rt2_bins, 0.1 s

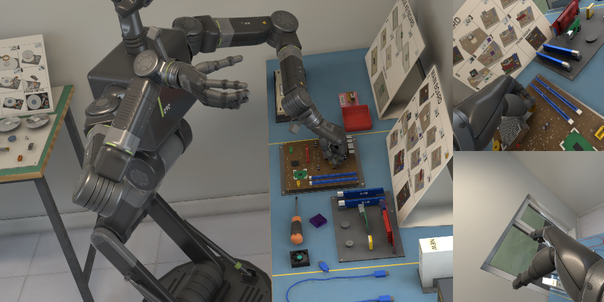R 456 -269 651, 87 49 1, 49 -87 -5, 96, tips 15 -12 123, 21 106 124, 4 106 125, -13 107 122, -28 104 102. L 460 204 53, 0 -1 -100, -100 -9 0, 0, tips 25 -52 120, 15 -62 126, 6 -43 74, -10 -40 66, -21 -39 59. Base. Camera 1124 -1438 1435, -43 68 -59, 89 43 -16

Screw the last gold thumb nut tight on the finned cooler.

0 128 128 128 128 128 128 0 128 128 128 128 128 128 128 128 128 128 128 128 128 128 128 128 128 132 128 128 128 233 126 131 128 128 128 128 128 128 128 128 128 128 128 128 128 128 128 128
